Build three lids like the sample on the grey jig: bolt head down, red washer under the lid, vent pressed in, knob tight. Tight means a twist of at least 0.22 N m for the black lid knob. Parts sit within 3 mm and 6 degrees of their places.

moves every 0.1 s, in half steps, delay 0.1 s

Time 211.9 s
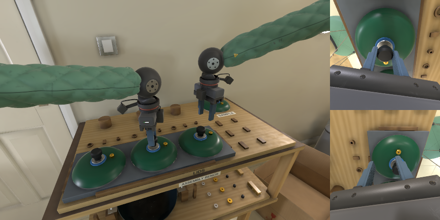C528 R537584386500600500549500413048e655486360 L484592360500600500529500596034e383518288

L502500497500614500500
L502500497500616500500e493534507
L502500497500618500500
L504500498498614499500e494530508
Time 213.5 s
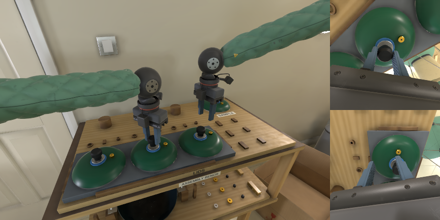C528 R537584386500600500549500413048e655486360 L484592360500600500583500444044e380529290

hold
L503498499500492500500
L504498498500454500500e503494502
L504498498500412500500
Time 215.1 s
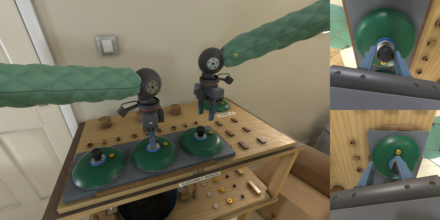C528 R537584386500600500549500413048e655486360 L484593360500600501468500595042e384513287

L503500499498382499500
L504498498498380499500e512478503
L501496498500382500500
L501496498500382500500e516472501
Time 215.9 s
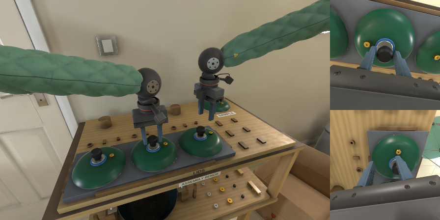C528 R537584386500600500549500413048e655486360 L484593360500600500410500457042e390499285

L503498499500380500500
L504496498500382500500e524468504
L501496498500380500500
L501498498500384500500e528464505
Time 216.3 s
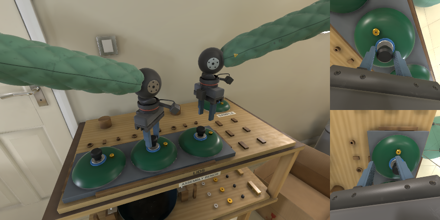C528 R537584386500600500549500413048e655486360 L484593360500600500473500404042e395491283

L503498499500410500500
L504496498500458500500
L503498499500488500500
hold
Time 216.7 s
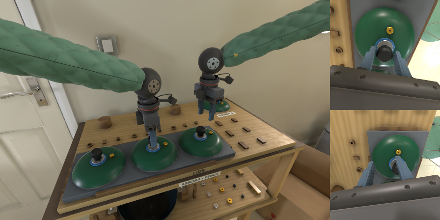C528 R537584386500600500549500413048e655486360 L484593360500600500524500403042e398486283

L503498499500500500487
hold
hold
hold
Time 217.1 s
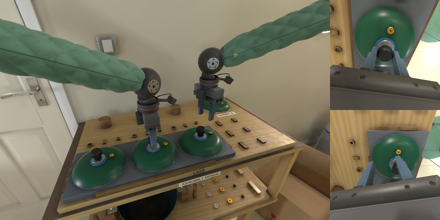C528 R537584386500600500549500413048e655486360 L484593360500600500524500403035e398486283

hold
L504498498500530500492
L504498498502576501500e480542515
L502498497500606500500
L502498497500618500500e470558516
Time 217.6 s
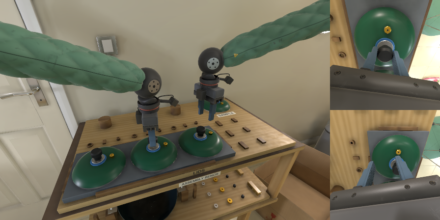C528 R537584386500600500549500413048e655487360 L484593360500600500480500402034e395491283

L504498498500618500500
L504498498500616500500e479550517
L504498498498616499500
L504498498498616499500e482548516
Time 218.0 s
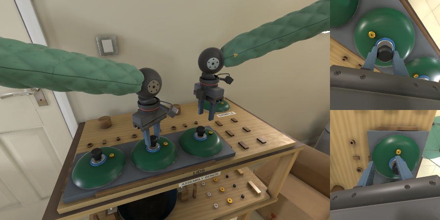C528 R537584386500600500549500413048e655486360 L484593360500600501419500441034e390500285

L504498498498618499500
L504498498500618500500e484546513
L504498498500616500500
L504498498498616499500e487542513
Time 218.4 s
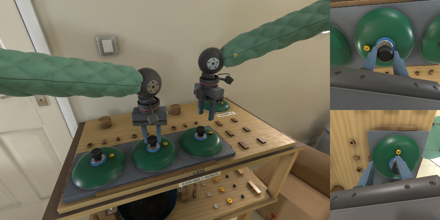C528 R537584386500600500549500413048e655487360 L484593360500600501402499521034e387507286

L504498498498618499500
L504498498500620500500e489538512
L502498497500616500500
L504498498498616499500e489540512
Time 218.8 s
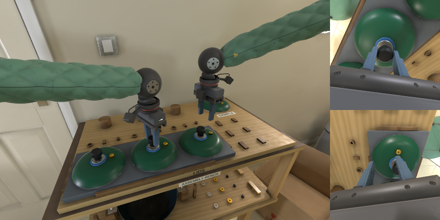C528 R537584386500600500549500413048e655486360 L484593360500600501451499587034e384513287

L502498497498620499500
L504498498500618500500e494536513
L502498497500618500500
L502498497499616502500e495532511
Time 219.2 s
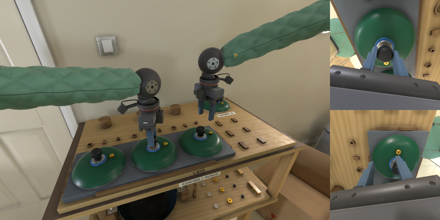C528 R537584386500600500549500413048e655486360 L484593360500600501543499590034e382519288

L502498497499616502500
L502498497499618502500e497532512
L502498497500616500500e496530509
L502498497500620500500
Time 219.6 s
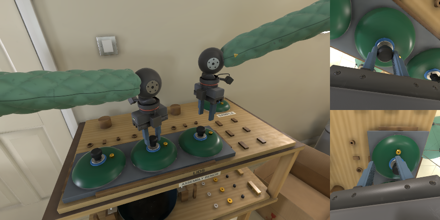C528 R537584386500600500549500413048e655486360 L484593360500600501596499528034e381524289

L502498497499616502500e498530511
L502498497499618502500
L502498497499620502500e499530512
L502498497499598502500
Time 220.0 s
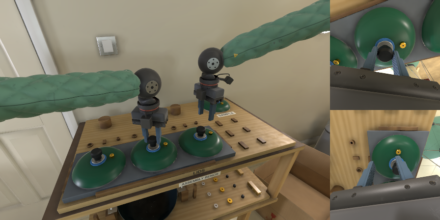C528 R537584386500600500549500413048e655486360 L484593360500600501585500447034e380529290

L502498497499556502500
hold
hold
L501498498500500500510
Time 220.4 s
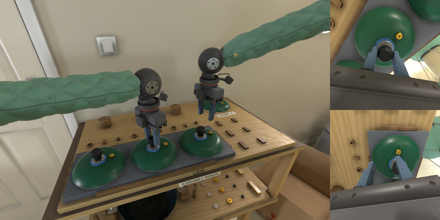C528 R537584386500600500549500413048e655486360 L484593360500600501569500428034e380530290

L501498498500500500508
hold
hold
L504498498499496502500
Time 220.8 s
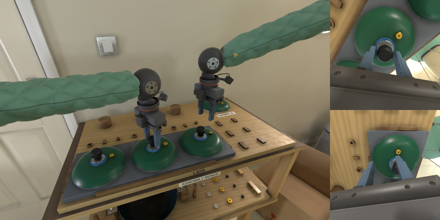C528 R537584386500600500549500413048e655486360 L484593360500600501569500427042e380531290

L504498498499462502500e504496505
L503498499500418500500
L503498499500390500500e503486499
L503498499500382500500
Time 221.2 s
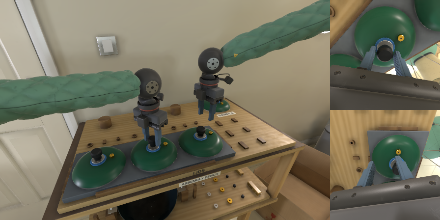C528 R537584386500600500549500413048e655486360 L484593360500600500591500459042e381528289

L504496498500384500500e504484501
L504498498500384500500
L503496499500384500500e504486501
L501500498500384500500
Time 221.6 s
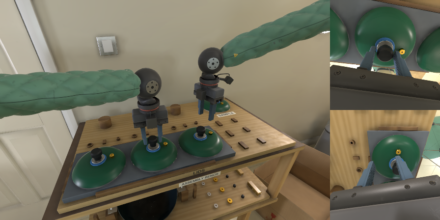C528 R537584386500600500549500413048e655486360 L484593360500600500587500550042e382523289

L501496498500382500500e507482500
L502498497500384500500
L503496499500382500500e508482503
L503500499500382500500
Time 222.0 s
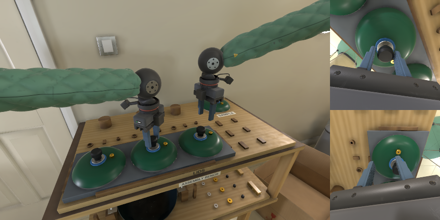C528 R537584386500600500549500413048e655486360 L484593360500600500531500595042e383518288

L503498499500384500500e511484505
L504498498500382500500
L503496499500384500500e511480502
L501498498500382500500
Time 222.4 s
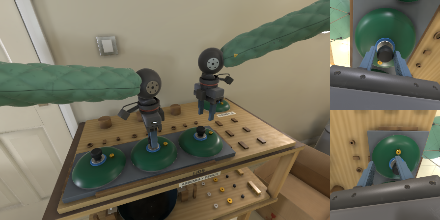C528 R537584386500600500549500413048e655486360 L484593360500600500440500580042e385512287

L504498498500384500500e512478503
L504498498500384500500
L503496499500384500500e515476503
L503496499500384500500
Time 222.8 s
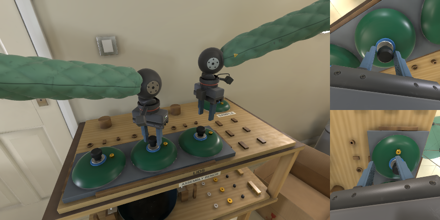C528 R537584386500600500549500413048e655486360 L484593360500600500402500520042e387506286

L501498498500380500500e515474503
L501498498500380500500
L503496499500384500500e518472502
L504498498500382500500
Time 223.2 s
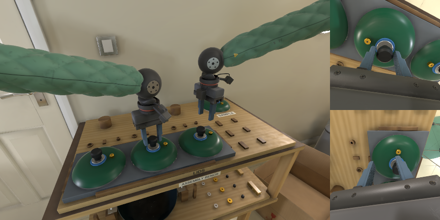C528 R537584386500600500549500413048e655486360 L484593360500600500420500440042e391498285

L504498498500384500500e522468503
L504498498500382500500
L501496498500382500500e527464504
L501498498500408500500
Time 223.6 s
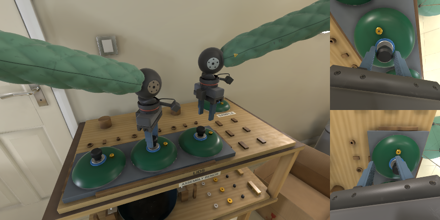C528 R537584386500600500549500413048e655486360 L484593360500600500502500400042e396490283

L503498499500452500500
hold
hold
hold
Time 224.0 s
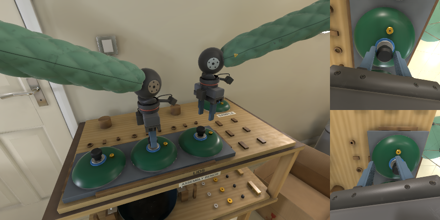C528 R537584386500600500549500413048e655486360 L484593360500600500523500403042e397487283

L504498498502500501487
hold
L501498498500500500500
L501498498
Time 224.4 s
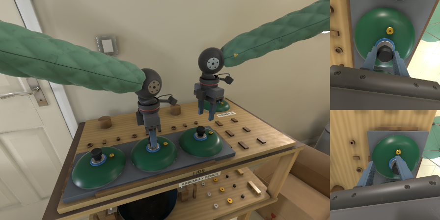C528 R537584386500600500549500413048e655486360 L484593360500600500523500403035e397487283

hold
L501498498500500500492
L503498499500526500500
L503498499502570501500e484536516
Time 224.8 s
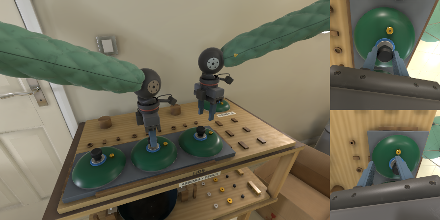C528 R537584386500600500549500413048e655486360 L484593360501600500517500401035e397488283

L501498498502604501500
L503498499500614500500e473554515
L503498499500618500500
L503498499500618500500e479550517
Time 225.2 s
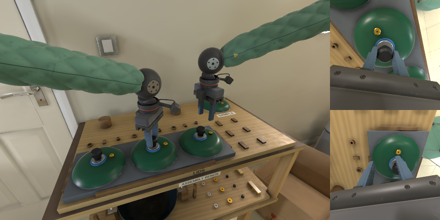C528 R537584386500600500549500413048e655487360 L484593360500600500434500425035e392497285

L504498498501620498500
L504498498500616500500e483544515
L504498498500618500500
L504498498500618500500e484544513
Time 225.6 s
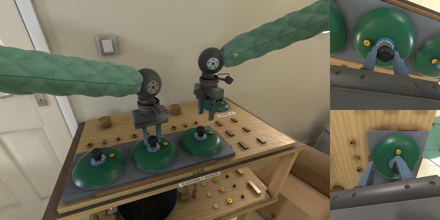C528 R537584386500600500549500413048e655486360 L484593360499600500400499500035e388504286

L504498498501616498500
L504498498498618499500e487542513
L504498498498618499500
L504498498500616500500e490536510
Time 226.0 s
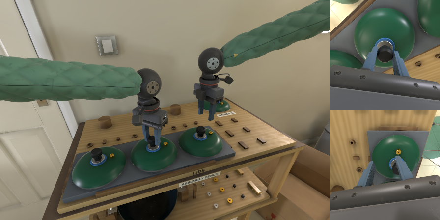C528 R537584386500600500549500413048e655486360 L484593360500600500433500575035e385511287

L505498496500618500500
L505498496498616499500e492536512
L505498496497620501500
L505498496497618501500e491540513
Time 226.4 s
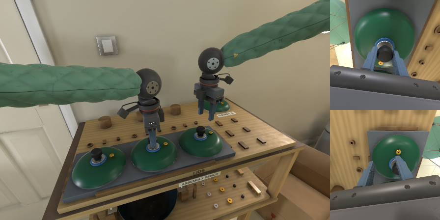C528 R537584386500600500549500413048e655486360 L484593360500600501511499599035e383517288

L503498495498620499500e493534510
L503498495498620499500
L503498495500618500500e493536510
L502498497499616502500
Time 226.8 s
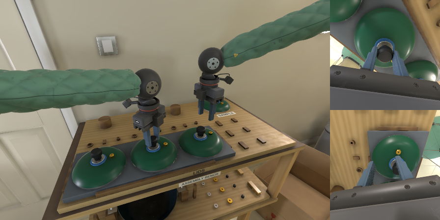C528 R537584386500600500549500413048e655486360 L484593360500600501575499566035e382522288

L502498497499618502500e497534512
L502498497497618501500e496530509
L502498497499616502500
L502498497499618502500e496530509
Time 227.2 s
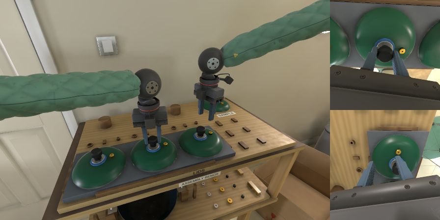C528 R537584386500600500549500413048e655486360 L484593360500600501597500477035e381527289

L502498497499618502500
L501498498499604502500e497524508
L501498498500560500500
L501498498500522500500
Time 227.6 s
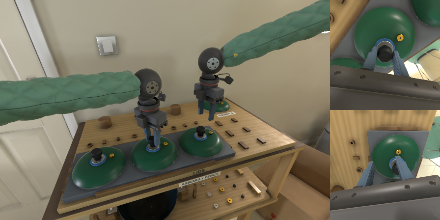C528 R537584386500600500549500413048e655486360 L484593360501600500569500428035e380530290

hold
hold
L501498498499500502510
L501498498499500502507
hold
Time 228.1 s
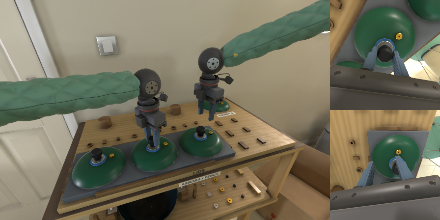C528 R537584386500600500549500413048e655486360 L484593360501600500568499427035e380530290

hold
L504498498502486501500
L504498498500444500500e502500504
L504498498500404500500
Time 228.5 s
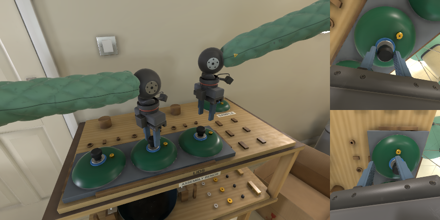C528 R537584386500600500549500413048e655486360 L484593360500600500579500439042e380530290

L503498499500386500500e506484502
L503498499500384500500
L503496499500382500500e506486502
L501496498500382500500
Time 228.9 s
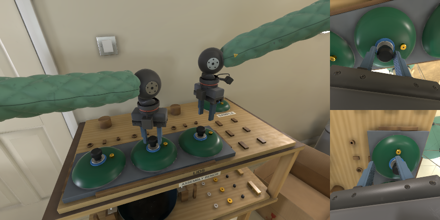C528 R537584386500600500549500413048e655486360 L484593360501600500600499507042e381525289

L501496498499384502500e504484501
L504498498500382500500
L506498499500382500500e508484503
L503498499500380500500
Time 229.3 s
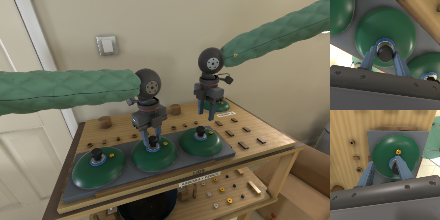C528 R537584386500600500549500413048e655486360 L484593360500600500562499579042e382520288

L501496498500380500500e509480501
L501498498500384500500
L503498499500384500500e509484504
L503498499500384500500
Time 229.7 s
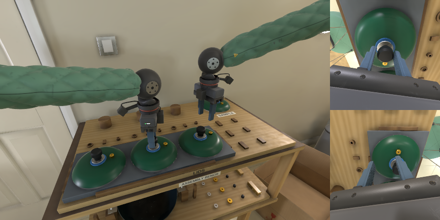C528 R537584386500600500549500413048e655486360 L484593360500600500472500596042e384515287

L504498498500382500500e511478502
L504498498500382500500
L504496498498382499500e512478503
L501496498498384499500
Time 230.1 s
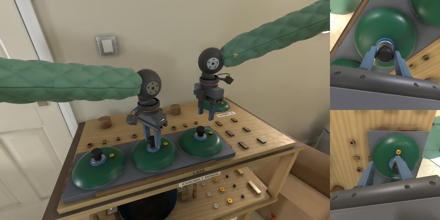C528 R537584386500600500549500413048e655486360 L484593360500600500414500551042e386509286

L501498498500382500500e512480503
L501498498500380500500e515476503
L504498498500384500500
L503498499500384500500e518476505
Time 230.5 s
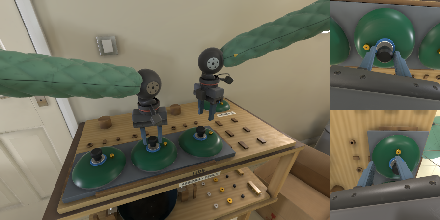C528 R537584386500600500549500413048e655486360 L484593360500600500405500469042e389502285

L503498499500384500500
L503496499500382500500e521470505
L502498497500382500500
L502498497500384500500e525466505
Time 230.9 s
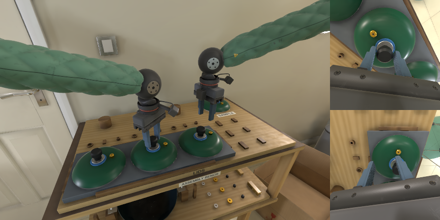C528 R537584386500600500549500413048e655486360 L484593360500600500459500409042e393494284

L504498498500386500500
L503496499500424500500
L503498499500468500500
L501498498500494500500
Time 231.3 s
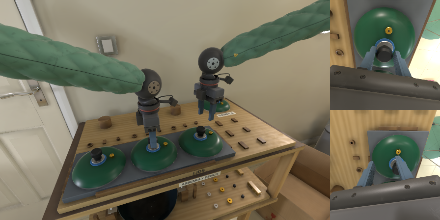C528 R537584386500600500549500413048e655486360 L484593360500600500523500403042e396488283

hold
hold
L503498499500500500488
hold
hold
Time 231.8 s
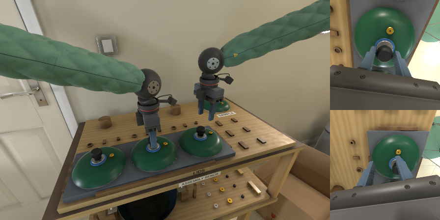C528 R537584386500600500549500413048e655486360 L484593360500600500524500403042e396488283

hold
L502498497500506500500
L501498498502544501500e492524512
L501498498502586501493
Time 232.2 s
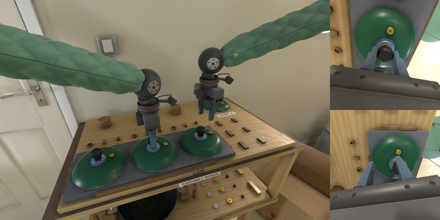C528 R537584386500600500549500413048e655486360 L484593360500600500511500401035e396489283

L503498499500610500500e476552517
L503498499500616500500
L503498499500616500504e479550517
L504498498502618501500
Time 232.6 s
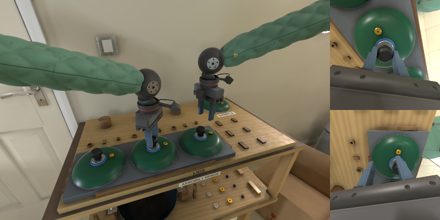C528 R537584386500600500549500413048e655486360 L484593360500600500444500417034e391498285

L504498498502618501500e483544515
L504498498500620500500
L504498498498620499500e483548515
L504498498498616499500
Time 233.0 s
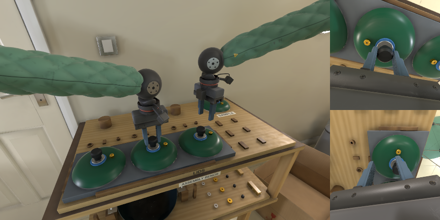C528 R537584386500600500549500413048e655486360 L484593360500600500400500496034e387505286

L504498498500618500500e487542513
L504498498500620500500
L504498498500618500500e489540512
L504498498498618499500
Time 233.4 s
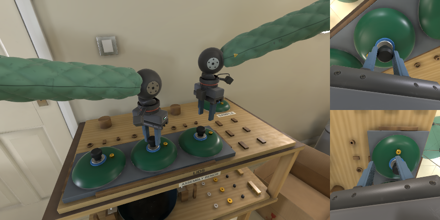C528 R537584386500600500549500413048e655486360 L484593360499600501424499565034e385512287

L504498498498618499500e490536510
L504498498498618499500
L505498496500616500500e493534510
L503498495500616500500
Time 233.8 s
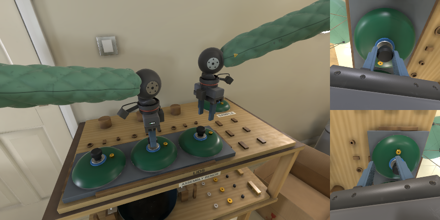C528 R537584386500600500549500413048e655486360 L484593360500600500498500600034e383518288

L503498495500618500500e495536511
L502498497497618501500
L502498497497620501500e497530512
L502498497497618501500
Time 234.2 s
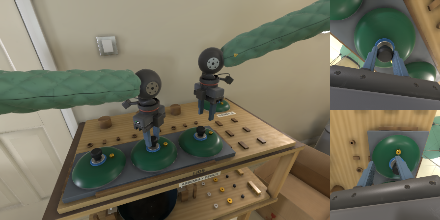C528 R537584386500600500549500413048e655486360 L484593360500600501574500567034e382523289

L502498497500616500500e498532511
L502498497499620502500
L502498497499620502500e498528511
L502498497499618502500
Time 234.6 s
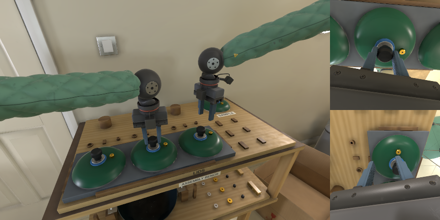C528 R537584386500600500549500413048e655486360 L484593360500600500599500489034e381528290

L502498497500616500500e499528509
L502498497500588500500
L502498497499542502500
hold
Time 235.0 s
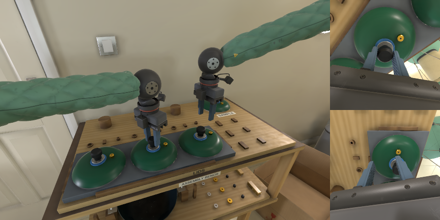C528 R537584386500600500549500413048e655486360 L484594360500600500569500427034e380531290

hold
L502498497500500500510
L502498497500500500508
hold
